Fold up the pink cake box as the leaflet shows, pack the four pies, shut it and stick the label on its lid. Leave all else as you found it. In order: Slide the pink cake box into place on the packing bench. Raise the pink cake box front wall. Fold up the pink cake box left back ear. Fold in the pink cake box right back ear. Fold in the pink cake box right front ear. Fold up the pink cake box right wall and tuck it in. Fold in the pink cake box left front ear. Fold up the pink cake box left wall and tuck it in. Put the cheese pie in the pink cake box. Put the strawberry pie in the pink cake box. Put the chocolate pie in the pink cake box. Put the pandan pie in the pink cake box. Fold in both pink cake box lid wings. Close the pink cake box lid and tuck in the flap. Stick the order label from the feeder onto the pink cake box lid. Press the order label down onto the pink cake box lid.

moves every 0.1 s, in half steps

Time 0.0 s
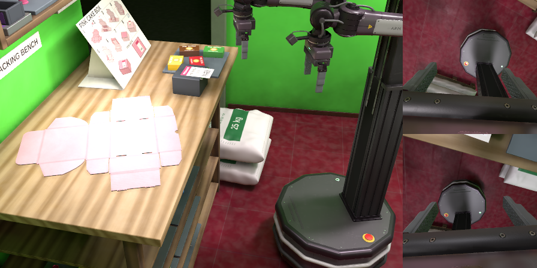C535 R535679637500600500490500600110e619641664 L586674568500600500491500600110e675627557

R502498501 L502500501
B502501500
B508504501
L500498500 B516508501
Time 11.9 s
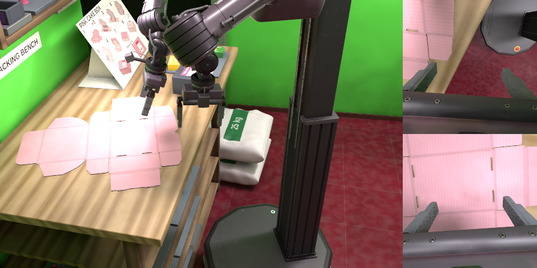C535 R449697575466594495485500599110e472594646 L495691535492600499599508514110e494593468

R471522501505502497460 L503510503499500502460
R440546501509502494500 L503520505499500504460
R428554502508500492500 L501524504500500506460
R432554501508500492500 L499526504500500506500
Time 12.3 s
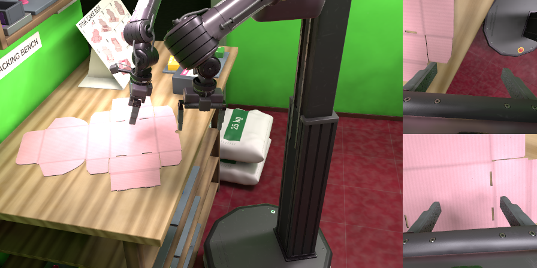C535 R436707575471596500486495599093e471597638 L495696536488599498598512514102e494595470

R451558500507500494500e496524435 L503526505500500506500
R469558502505500497500e502526442 L503524505500500506461
R486544501e507524461 L504522507
R501528498e507518478 L504524507499500504500
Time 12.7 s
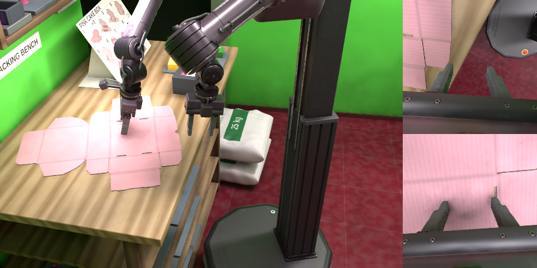C535 R430718575474596504486493599069e471602627 L496702538485599498598515514056e495599472

R526512481e504512484 L501524506500500506500
R552510462e507516480 L501524506500500506500
R570510449e510520475 L501524504500500506500
R574512448e511522470 L503526503
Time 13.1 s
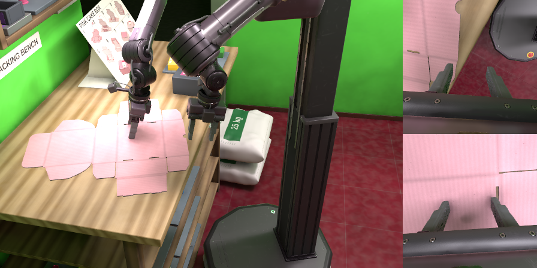C535 R439718567472596502487494599069e472604625 L496707539480598497597520514056e495602475

R574512448e510522467 L503524503501500504500
R573512453501498498500e510522467 L501524506500500506500
R548520471495498495500 L501524506500500506500
R523528492490498494500 L501522504500500506500
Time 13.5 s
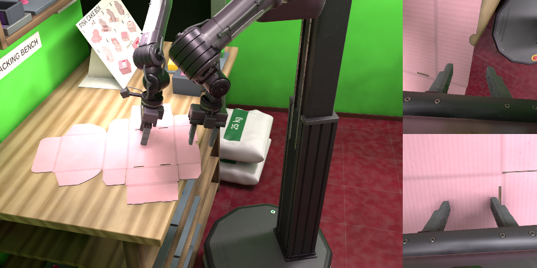C535 R448718560473596498487498599068e473607622 L496713540476597496596524514056e495605477

R511526503495498495500 L502512501
L500504500
hold
hold
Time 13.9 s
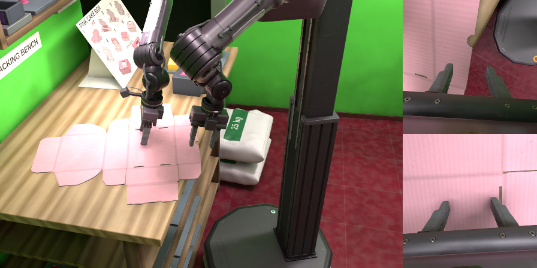C535 R448719560473596497487500599069e473607624 L496714540476597496596525514056e496606478

hold
hold
L498498500
hold
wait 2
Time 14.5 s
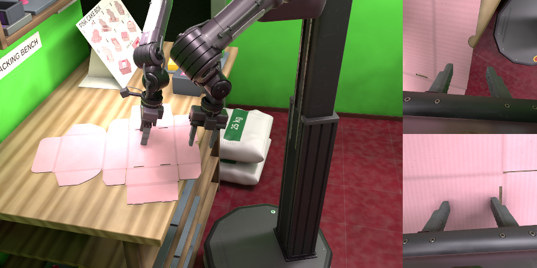C535 R448719560474596497487500599069e473607624 L496714541476597496596525514056e496606478

L477522481500506500500
L454540464500510500500e505490480
L453528471500508500500e507494480
L468506487
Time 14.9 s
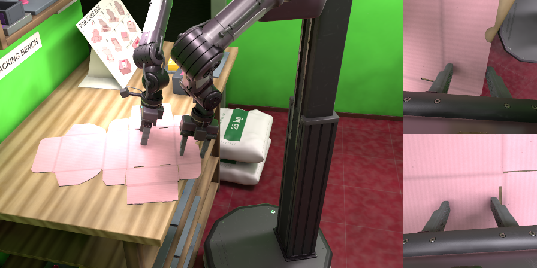C535 R448719560474596497487500599069e473607624 L488720535476597498597524509057e496605476

L481486497
L483474498
L479464499
L475458498
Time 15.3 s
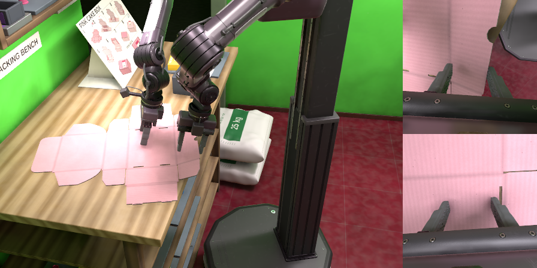C535 R448719560473596497487500599069e473607623 L487714535477597498597523508057e496603474

L468456496500498500500
R511524503501496498500 L461458493501498496500
L456464488502498493500e489468488
R512524505 L452472481502498491500
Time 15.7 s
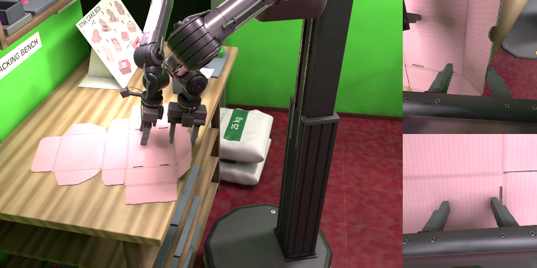C535 R448719560473596497487500599069e473607623 L480706534483599499598517509057e494597471

L449480476499500490500
L448486474501500489500
L447492476508500492500
L447500478512500497500
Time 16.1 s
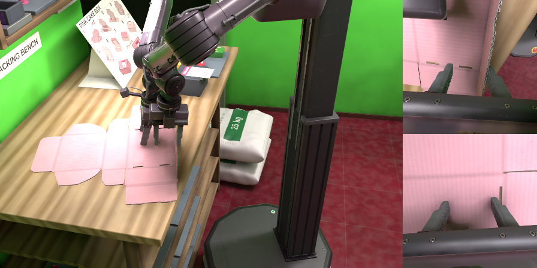C535 R448719560473596497487500599069e473607624 L470704529491600504599509509056e494593468

L446508483508500500500
L446518489
L451528494
L459534494
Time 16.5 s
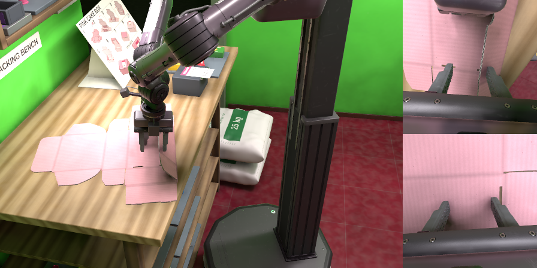C535 R448719560473596497487500599069e473607624 L459708527491599506599508509056e493594469

L470536495e490512527
L476536496
L478542495
L480542495
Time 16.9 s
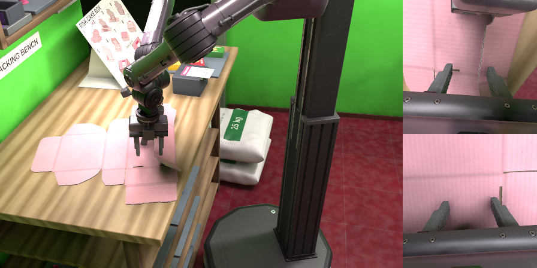C535 R448719560472596496487500599069e474607623 L457711527494600506599505509058e492595474

L484538496
L491530496
L507506496
L531478498
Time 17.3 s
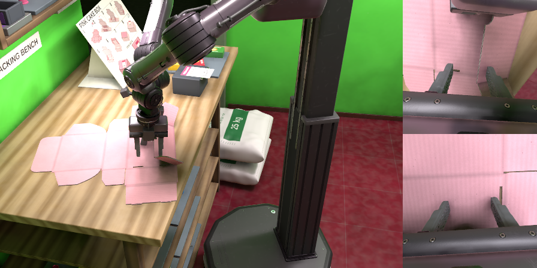C535 R448719560473596497487500599069e473607623 L457711527493600506599506509056e492595474

L556462500
L570460501
L577472501e520486464
L575486502500500502500e518494473
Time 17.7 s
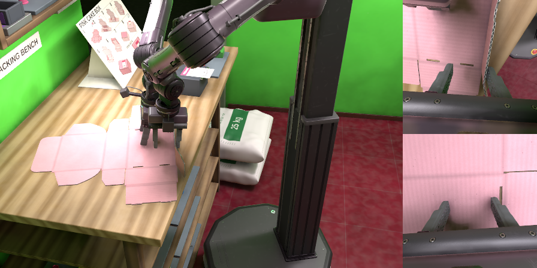C535 R448719560473596497487500599069e473607624 L472704527491599506599509509056e496592465

L546496503e511498485
L517500502
hold
L500500500
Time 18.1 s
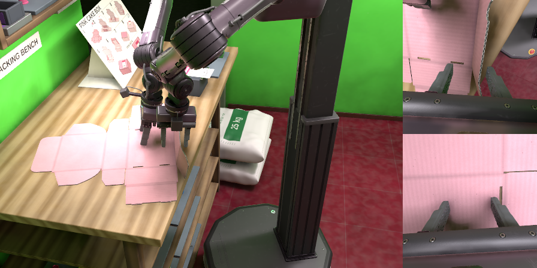C535 R448719560473596497487500599069e473607624 L476704527490599506599509509056e498592463

hold
hold
hold
L500502500
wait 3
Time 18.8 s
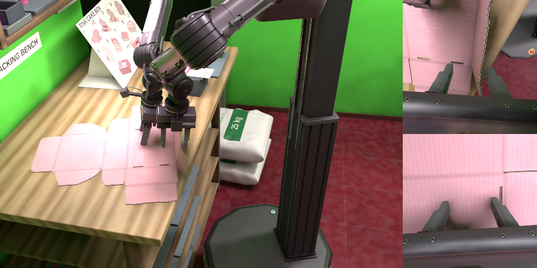C535 R448719560473596497487500599069e473607624 L476704527490599506599509509056e498592463

L482500502500502500500
L466500504
L455498503
L451500500
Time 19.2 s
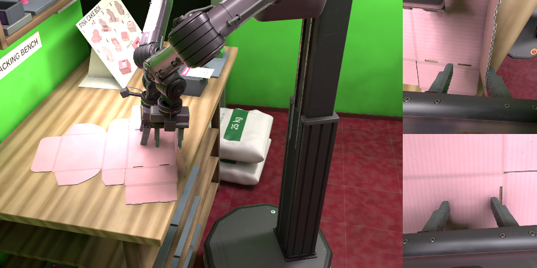C535 R448719560473596497487500599069e473607624 L470704527491599506599509508056e496592465

L448508499
L448518499
L454526499
L462532497
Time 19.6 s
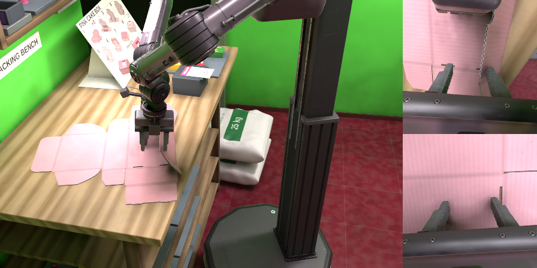C535 R448719560473596497487500599069e474607624 L459707527491599506599509508056e493593470

L470536497
L479534499
L483536498e495516522
L485542498e497518519
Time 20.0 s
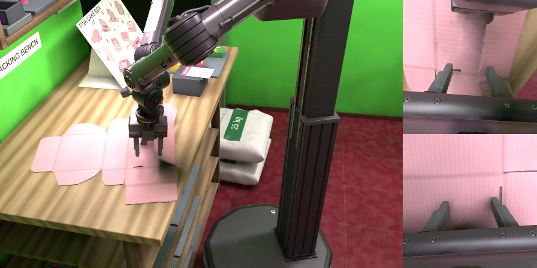C535 R448719560472596497487500599069e474607623 L456712527493600506599506508057e492596474

L487540497
L496522499
L515492500
L535466501
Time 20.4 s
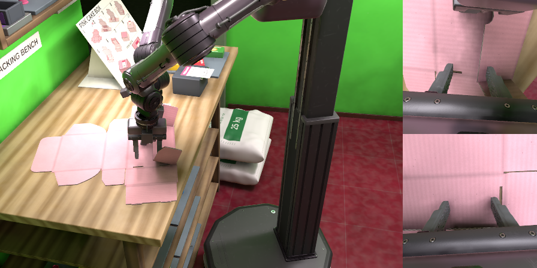C535 R448719560473596497487500599069e473607623 L456713527492600506599507508056e492596474

L558456502
L568456501
L579472501e520486464
L576486499e518492473
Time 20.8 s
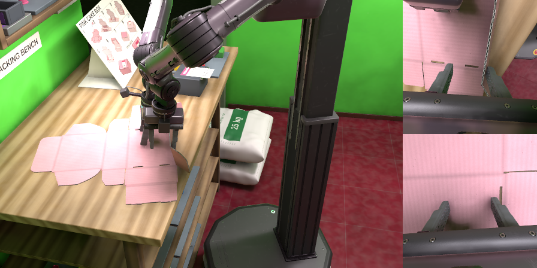C535 R448719560473596497487500599069e473607624 L470704527490599506599509508056e496592465

L548494500
hold
hold
hold
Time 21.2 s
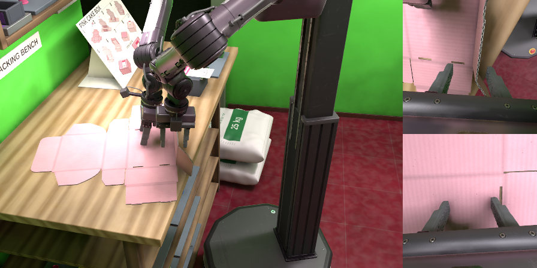C535 R448719560473596497487500599069e473607624 L476704527490599506599509508056e498592463

L493470489501496496504
L486442477502490491500
L477456473502480491500
L473488476500470494500
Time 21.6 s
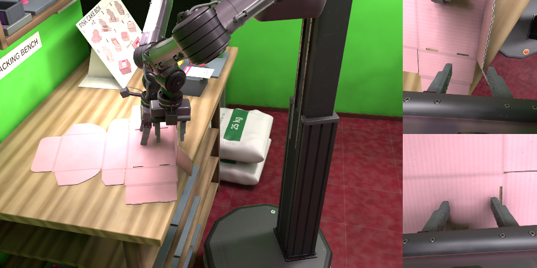C535 R448719560473596497487500599069e474607624 L473696523494600507598505517060e499587459

L469502477500464494500
L467504475501464496500
L467504475501464496500
L467506477501464496500e497502503
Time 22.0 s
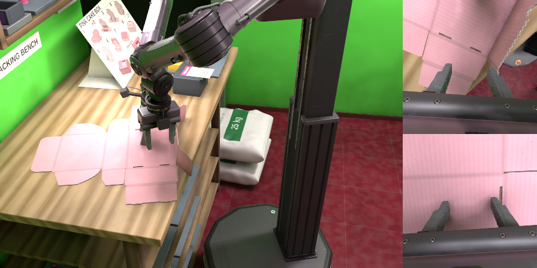C535 R448719560473596497487500599069e474607624 L466696517496600506590501543060e500588458

L468506479501464496500e495502505
L466506482501464496500e496506507
L467510484501464496500
L467512486501466496530
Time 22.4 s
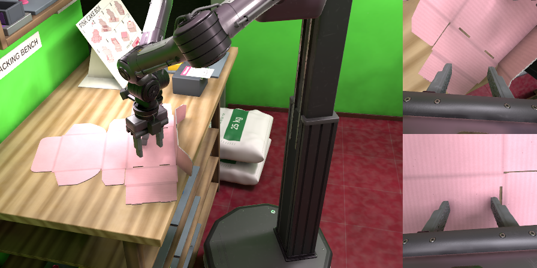C535 R448719560473596497487500599069e473607624 L458698513498600506575497567060e499590459

L466514486501466498500
L463514491501464498500
L463518493500464498500
L462520495500464500500
